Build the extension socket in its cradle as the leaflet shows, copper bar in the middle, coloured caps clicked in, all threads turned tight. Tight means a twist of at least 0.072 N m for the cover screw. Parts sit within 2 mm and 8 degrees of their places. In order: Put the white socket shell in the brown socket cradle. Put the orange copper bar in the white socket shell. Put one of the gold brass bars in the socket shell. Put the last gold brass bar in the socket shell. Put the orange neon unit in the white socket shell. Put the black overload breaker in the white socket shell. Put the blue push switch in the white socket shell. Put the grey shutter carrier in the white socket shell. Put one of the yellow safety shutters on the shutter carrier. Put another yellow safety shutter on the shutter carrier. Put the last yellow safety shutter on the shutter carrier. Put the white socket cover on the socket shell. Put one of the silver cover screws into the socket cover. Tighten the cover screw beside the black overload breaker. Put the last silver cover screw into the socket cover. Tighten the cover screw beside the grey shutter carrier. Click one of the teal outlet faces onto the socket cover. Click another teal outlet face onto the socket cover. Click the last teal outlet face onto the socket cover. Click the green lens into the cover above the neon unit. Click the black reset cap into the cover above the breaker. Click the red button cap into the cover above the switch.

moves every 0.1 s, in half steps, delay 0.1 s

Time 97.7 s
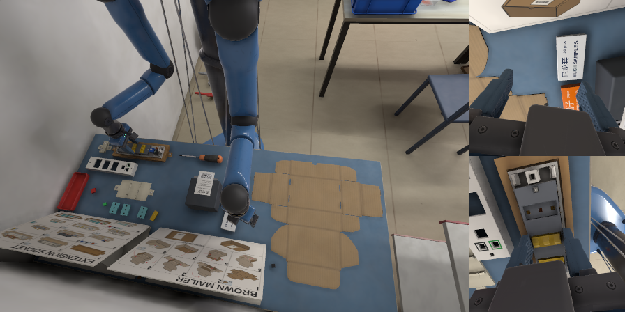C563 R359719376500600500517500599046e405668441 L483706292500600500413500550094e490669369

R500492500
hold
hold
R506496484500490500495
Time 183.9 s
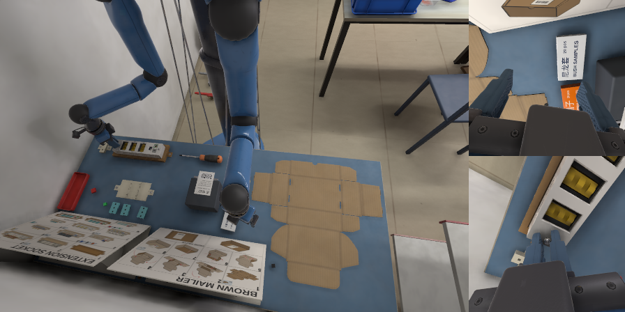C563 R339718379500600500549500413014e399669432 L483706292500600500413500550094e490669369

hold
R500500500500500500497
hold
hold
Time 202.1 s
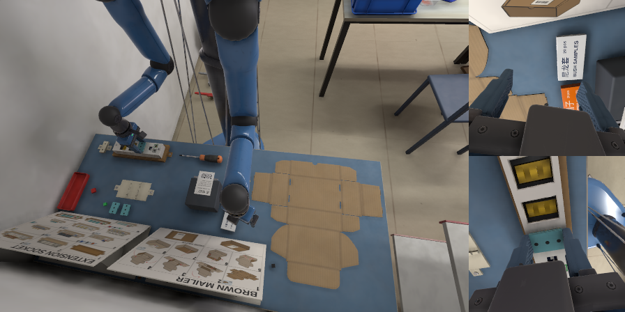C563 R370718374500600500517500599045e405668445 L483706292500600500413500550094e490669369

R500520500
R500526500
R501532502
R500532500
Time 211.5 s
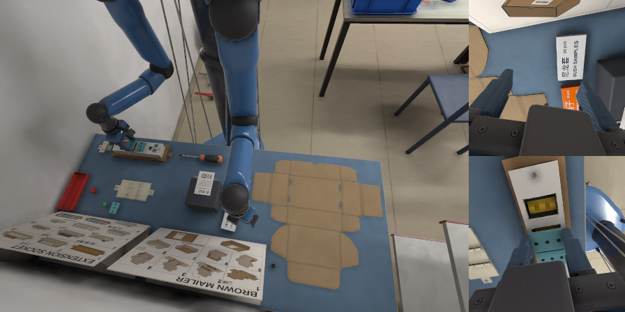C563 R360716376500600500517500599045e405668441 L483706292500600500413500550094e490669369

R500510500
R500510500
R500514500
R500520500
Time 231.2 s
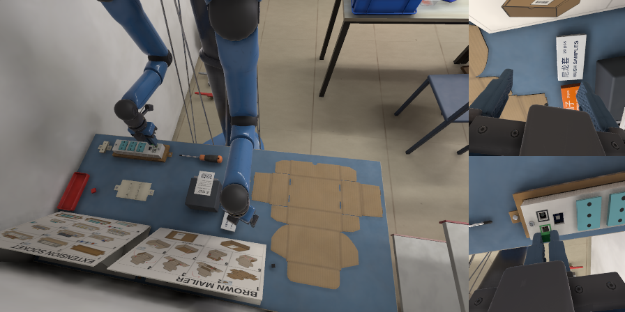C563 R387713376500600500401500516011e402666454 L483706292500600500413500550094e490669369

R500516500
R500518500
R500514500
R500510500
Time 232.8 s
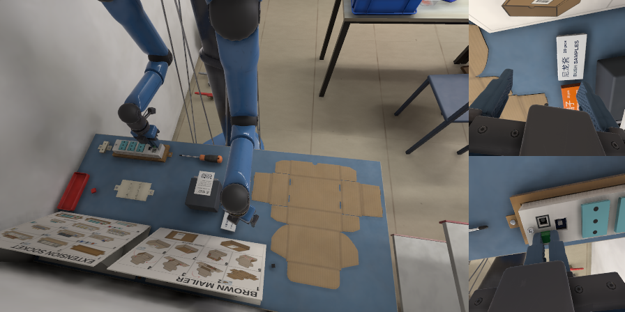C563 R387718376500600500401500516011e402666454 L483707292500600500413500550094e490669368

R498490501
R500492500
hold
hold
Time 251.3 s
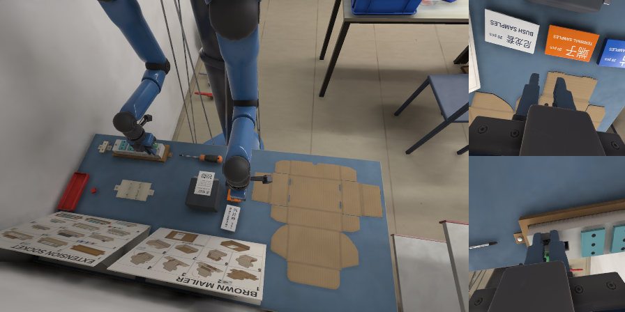C563 R386717366500600500401500516011e400668444 L485705312500600500517500599024e492668388

hold
hold
R500502500500500500510
R500502500500500500506
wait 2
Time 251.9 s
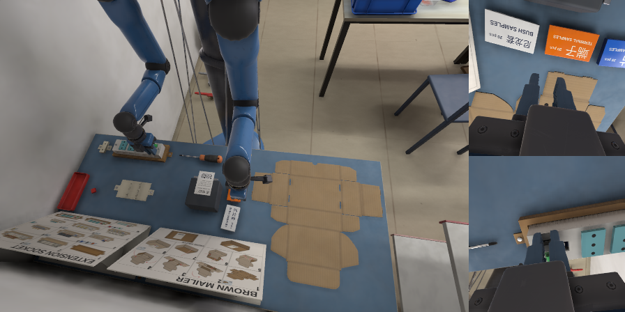C563 R386718366500600500401500516021e400668444 L485705312500600500517500599024e492669388

hold
hold
R500498500
R500488500
R500478500
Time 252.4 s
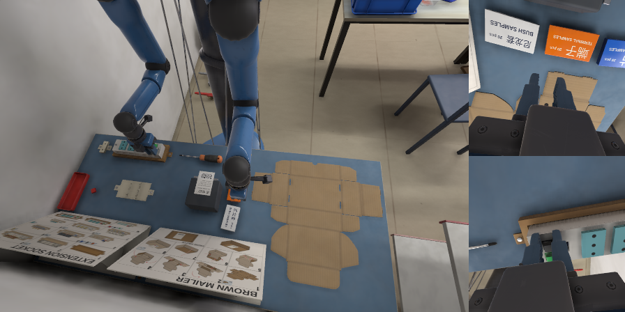C563 R386717367500600500401500516017e400668444 L485705312500600500517500599024e492669388

R500484500
hold
hold
R501498510500500500483
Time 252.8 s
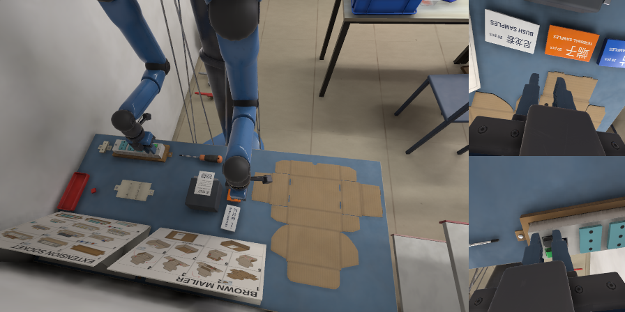C563 R385715366500600500401500516017e400668444 L485705312500600500517500599024e492669388

R503496518
R502500514
R501504504
R500510500
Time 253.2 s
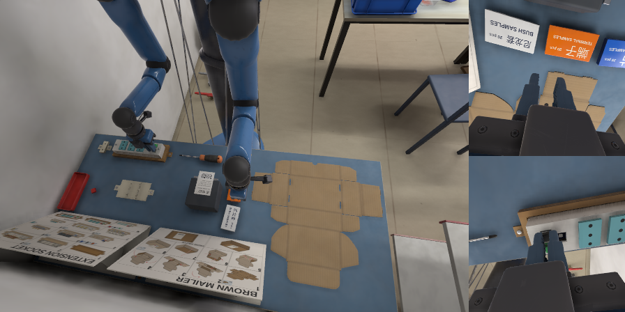C563 R386715369500600500401500516000e400668446 L485705312500600500517500599024e492669388

R500512500
R500516500
R500520500
R500526500
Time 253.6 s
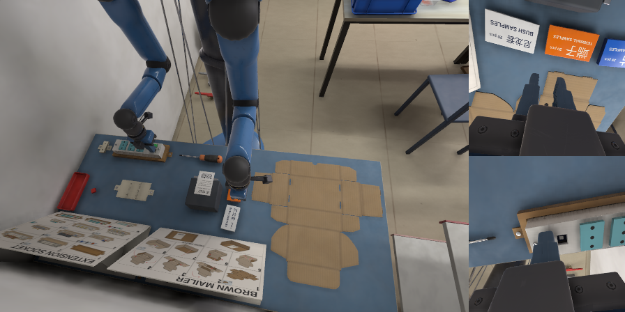C563 R386716369500600500401500516000e400668447 L485705312500600500517500599024e492668388

R500530500
R500532500
hold
R500524500
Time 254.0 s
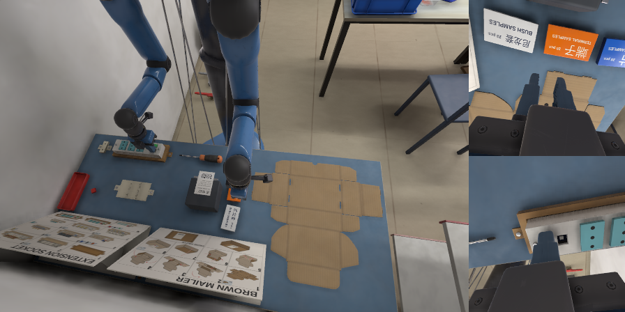C563 R386716369499600500401499516000e400668446 L485705312500600500517500599024e492668388

R500514500
R500502500
R500490500
R500474500
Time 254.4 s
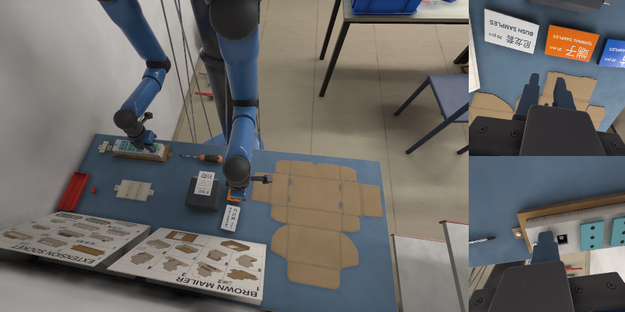C563 R386716369500600501401500516000e400668446 L485705312500600500517500599024e492669388

R501464502
R501474502
hold
hold
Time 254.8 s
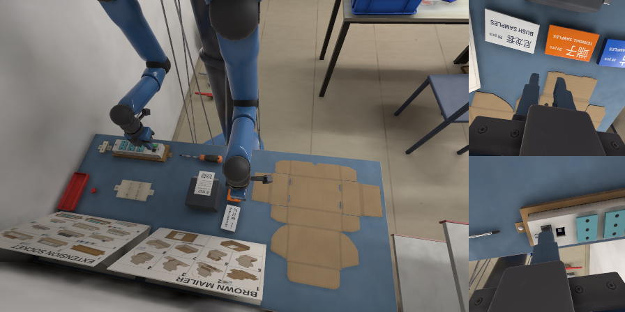C563 R386710369500600500401500516000e400668446 L485705312500600500517500599024e492669388

hold
hold
R485502491500508500531
R468504481500518500500
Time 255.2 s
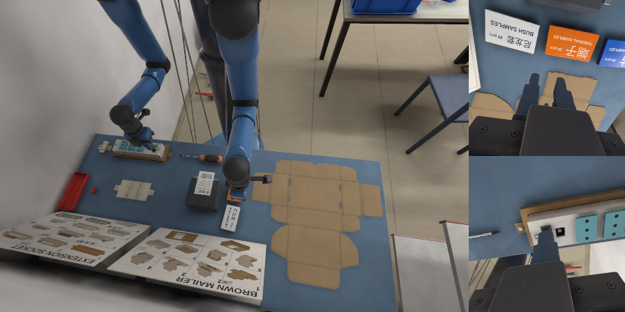C563 R385711368500600500402500518000e400668445 L485705312500600500517500599024e492669388

R451506470500524500500
R438508462500528500500
R426508455500532500500
R416510450498532501500
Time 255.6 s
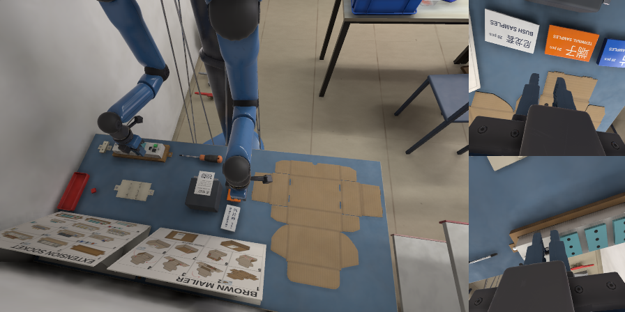C563 R372712360501600500408501538026e398669434 L485705312500600500517500599024e492669388

R414510448499530502500
R414510448501530502500
R414508448500532500500
R414508448500532500500
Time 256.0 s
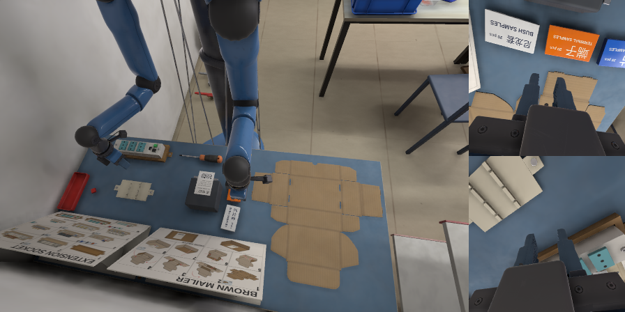C563 R353715349501600500419501559031e390668418 L485705312500600500517500599024e492669388

R414510448501530502500
R414510448501530502500
R414508448499532502500
R416508450499532502500
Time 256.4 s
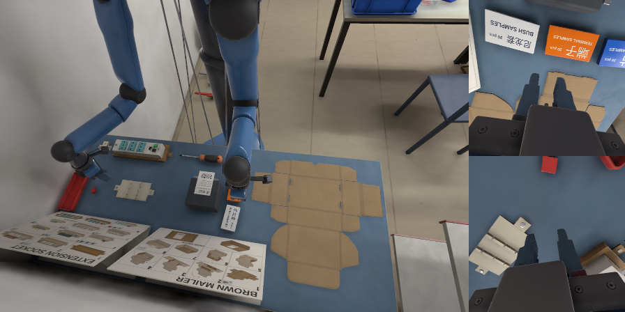C563 R334717337500600500436500577031e378663403 L485705312500600500517500599024e492668388

R428508455500530500500
R441506464500530500500
R458504474498526501500
R473502484499520502500
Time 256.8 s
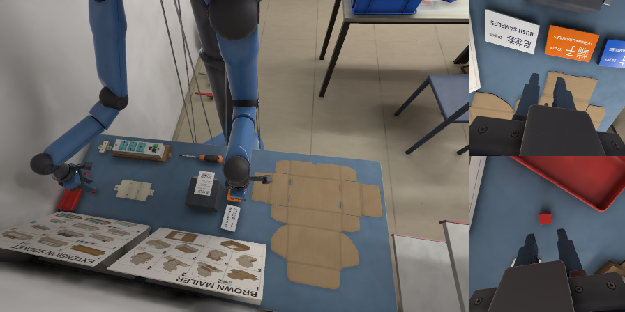C563 R320719329501600500454500589031e368656392 L485705312500600500517500599024e492668388

R488500493
hold
R500500500500500500500
hold
hold
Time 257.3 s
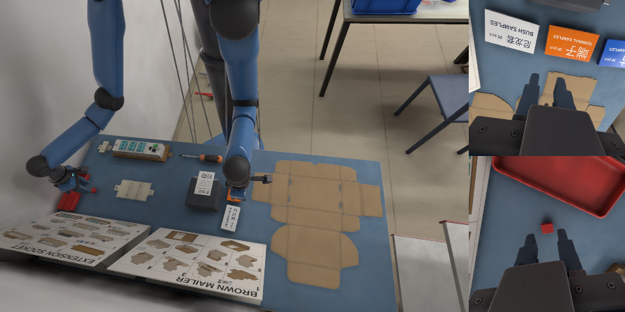C563 R319719328500600500458500591031e367654391 L485705312500600500517500599024e492668388

R502516501
R501530502500502500500
R500536500
R500534500
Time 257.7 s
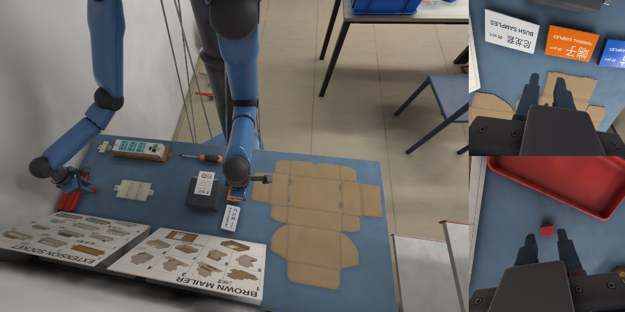C563 R319723328500600500459500591031e367654390 L485705312500600500517500599024e492669388

R500528500
R500516500
R500506500
hold
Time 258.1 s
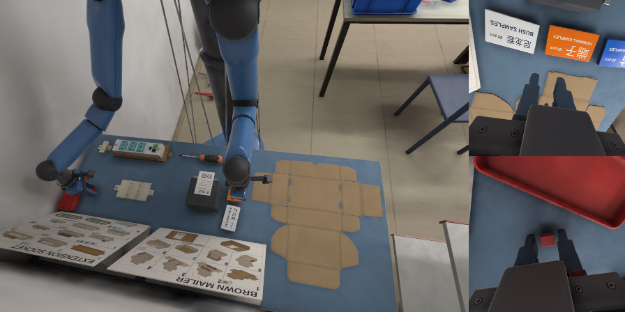C563 R319728328500600500459500591031e366654390 L485705312500600500517500599024e492668388

R500500500
hold
R500500500500500500469
hold
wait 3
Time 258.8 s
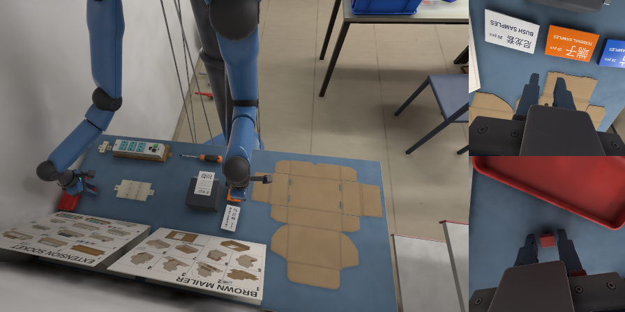C563 R319729328500600500459500591028e366654390 L485705312500600500517500599024e492669388

hold
R501496502
R503482503
R507464504
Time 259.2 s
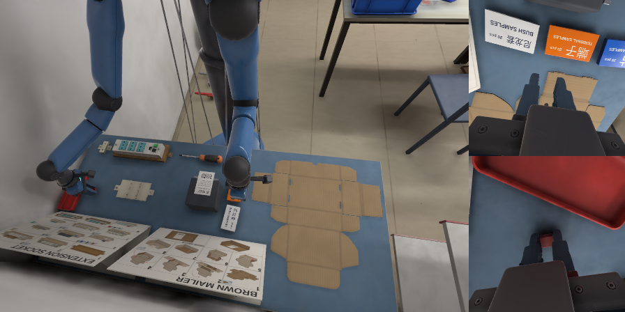C563 R319728328500600500459500591019e367654391 L485705312500600500517500599024e492669388

R522450515500506500500
R541444529500512500500
R561448542500516500500
R576458554499520498500
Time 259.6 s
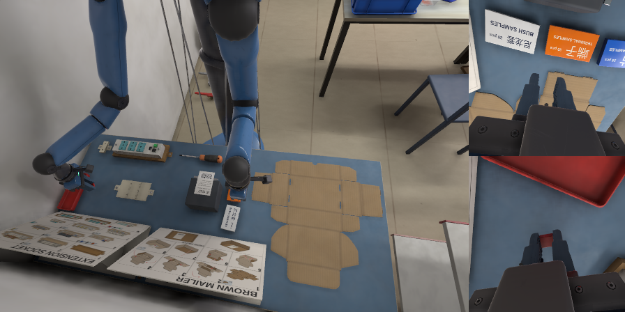C563 R325717332499600500464500593019e374660399 L485705312500600500517500599024e492669388

R587474562499522498500
R589486564502522499500
R589496564502520499500
R591500563501520498500
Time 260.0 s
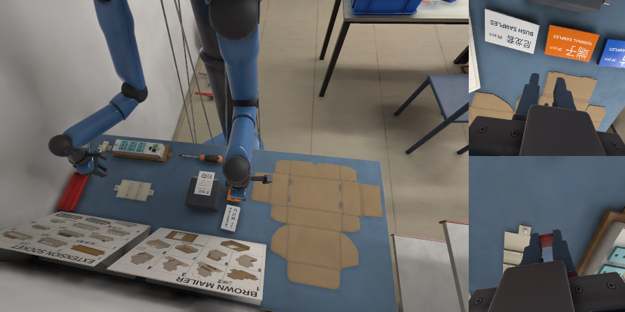C563 R343712345499600500480500598019e387667414 L485705312500600500517500599024e492669388

R591502563501522498500
R591502565500522500500
R591500563500522500500
R588500562499522498500
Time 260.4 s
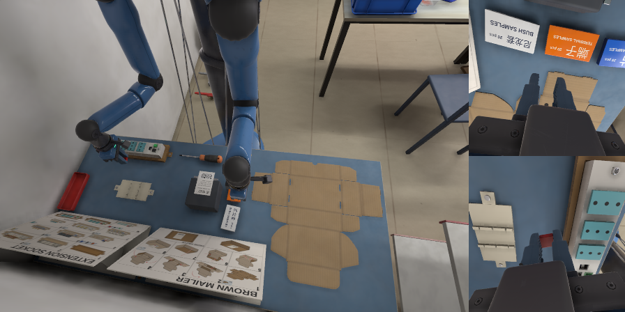C563 R363712360499600500496500600019e398669433 L485705312500600500517500599024e492669388

R576502553499520498500
R561502542501520498500
R541504531501518498500
R526508520500514500500
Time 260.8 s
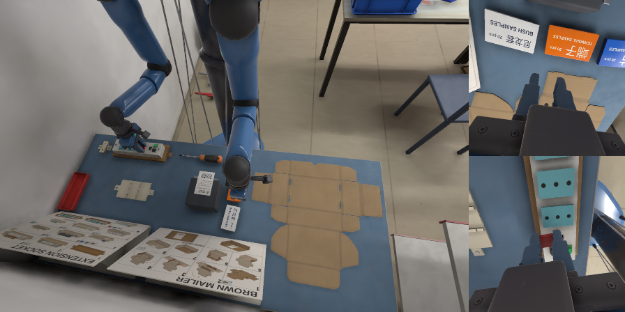C563 R378712370500600500511500599019e402668446 L485705312500600500517500599024e492669388

R513506509500508500500
R504502501
hold
hold
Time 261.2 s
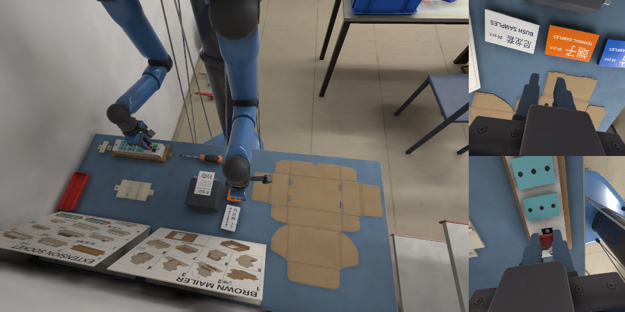C563 R381713372500600500516500599019e402667448 L485705312500600500517500599024e492669388

R500508500
R499516502
R499516502
R500514500
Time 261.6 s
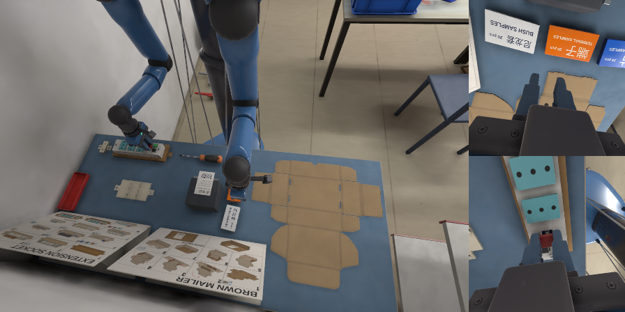C563 R381716372500600500516500599019e402667448 L485705312500600500517500599024e492669388

R500512500
R500510500
R500514500
R500520500
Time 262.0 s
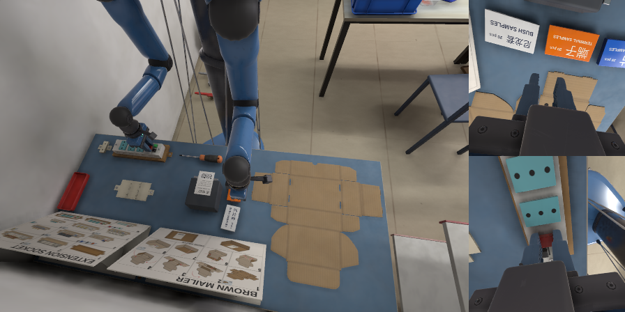C563 R381717372500600500516500599019e402667449 L485705312500600500517500599024e492668388

R500526500
R500532500
hold
hold
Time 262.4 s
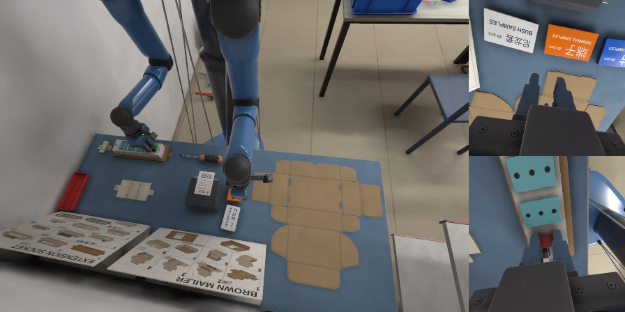C563 R381718372500600499516501599019e402667448 L485705312500600500517500599024e492668388

R501522502
R501514502
R501506502
R501500502
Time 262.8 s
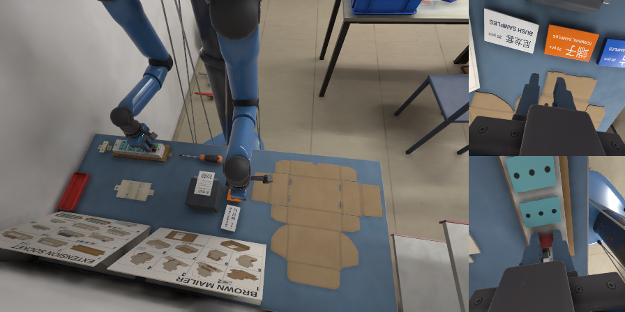C563 R381718372500600500516500599019e402667449 L485705312500600500517500599024e492669388

R500494500
R500490500
hold
hold
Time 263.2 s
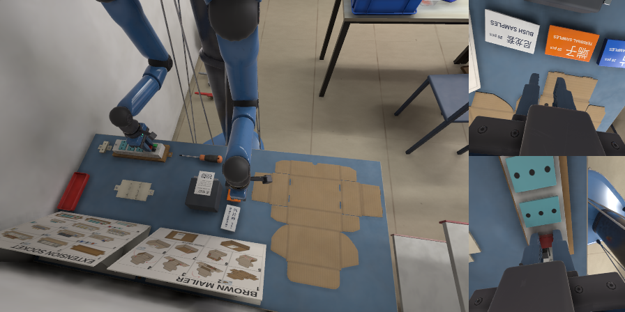C563 R381717372501600500516500599019e402667449 L485705312500600500517500599024e492669388

R500496500
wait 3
R500502500
R500506500
hold
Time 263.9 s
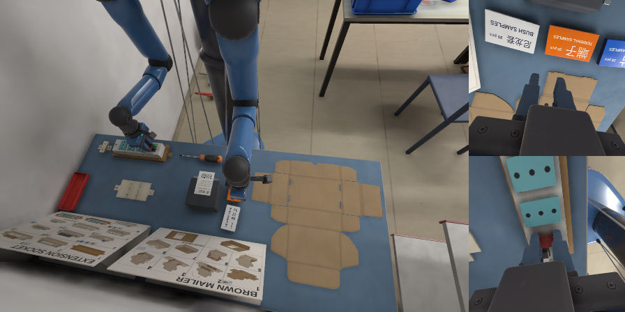C563 R381717372500600500516500599019e403667449 L485705312500600500517500599024e492668388

R500502500
hold
hold
R501498502500500500510
R501498502500500500507
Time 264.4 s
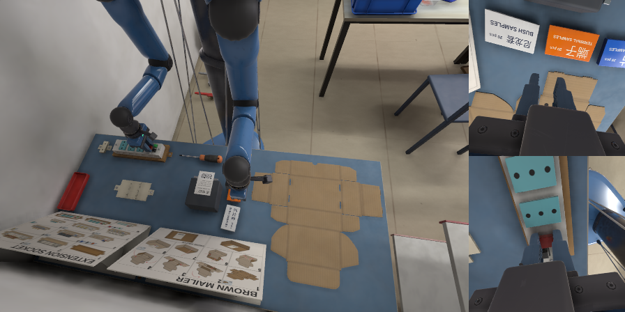C563 R381718372500600500516500599019e403667449 L485705312500600500517500599024e492669388

hold
hold
hold
R500500500
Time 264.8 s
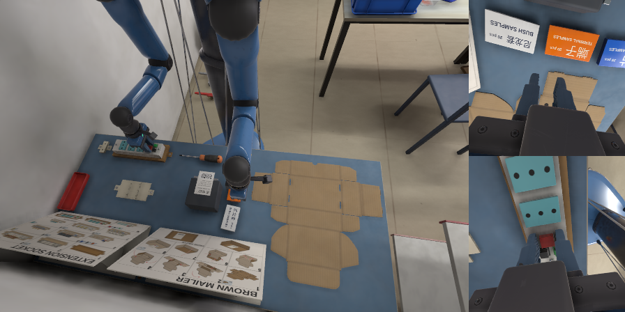C563 R381718372500600500516500599026e403667449 L485705312500600500517500599024e492668388

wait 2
R500482500500500500540
R499460504500500500540
R496444518500500500540
R492436533500500500540
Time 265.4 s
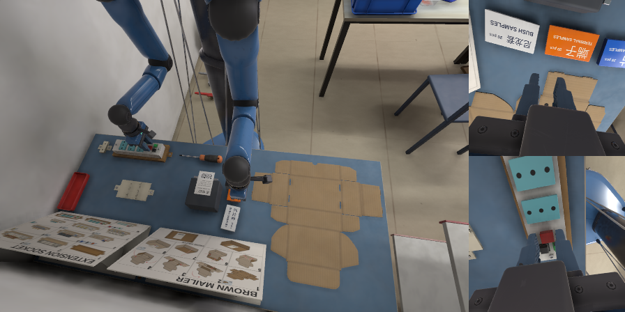C563 R380712373500600500516500599026e403667449 L485705312500600500517500599024e492668388

R487446547502500499540
R487466553502500499540
R489488546500500500536
R492500531
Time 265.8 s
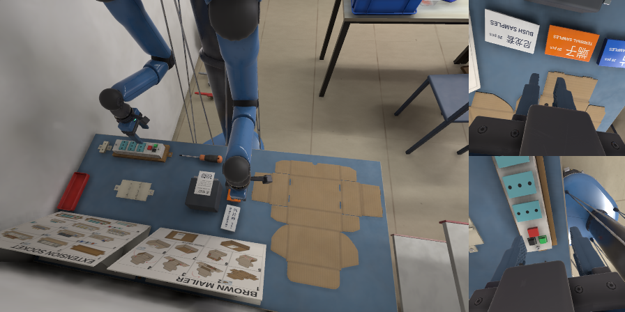C563 R378702383500600500516500599068e408665455 L485705312500600500517500599024e492669388

R496504516
hold
hold
hold
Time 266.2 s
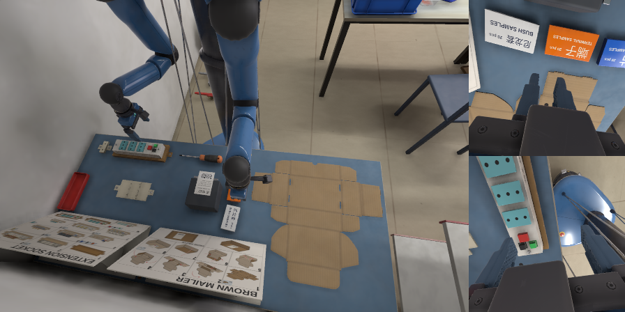C563 R377703386500600500516500599094e409665456 L485705312500600500517500599024e492669388

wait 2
L500500500500500500540
L500500500500500500540
L500500500500500500540
L500500500500500500540
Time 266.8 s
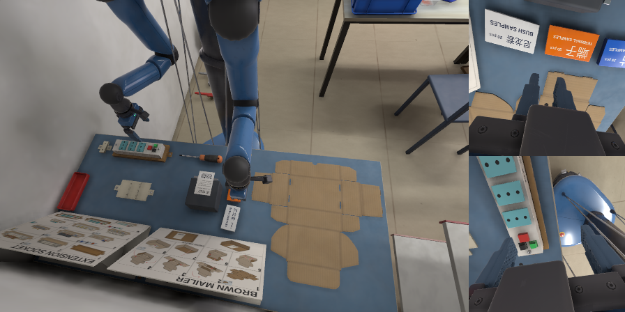C563 R377703386500600500516500599094e409665456 L485705312500600500517500599024e492669388

L500498500500500500540
L500498500500500500540
L500500500500500500539
hold
